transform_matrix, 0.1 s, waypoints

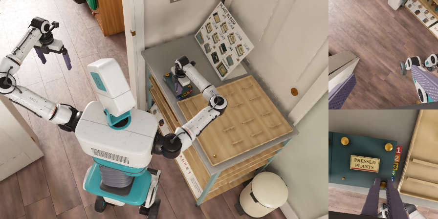R 519 -181 55, 1 0 -100, -71 -70 -1, 15. L 323 432 313, 0 0 -100, 0 -100 0, 128. Base. Camera -485 -298 1476, 51 10 -85, 26 -97 4
right matrix: 0.701 -0.713 0.005 0.519 -0.713 -0.701 0.005 -0.181 0.000 -0.007 -1.000 0.055; gripper: 0.015
left matrix: 1.000 0.000 0.002 0.323 0.000 -1.000 -0.001 0.432 0.002 0.001 -1.000 0.313; gripper: 0.128
base: 0.000 0.000 0.000

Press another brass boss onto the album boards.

right matrix: 0.701 -0.713 0.001 0.519 -0.713 -0.701 0.005 -0.181 -0.003 -0.004 -1.000 0.059; gripper: 0.000
left matrix: 1.000 0.000 0.000 0.324 0.000 -1.000 0.000 0.432 0.000 0.000 -1.000 0.313
base: 0.000 0.000 -0.001
